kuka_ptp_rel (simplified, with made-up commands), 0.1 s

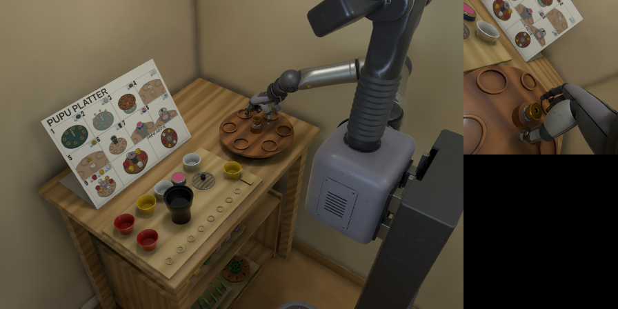R joints 86 83 74 106 65 36 -150, 490 -326 97, 1 1 -100, 100 9 1, 47, tips 12 -1 104, 12 80 106, 5 37 59, -8 34 53. Torso joints 811. Base. Camera -109 624 975, 44 -59 -68, -80 -60 0

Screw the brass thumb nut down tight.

GRIP(48.2)
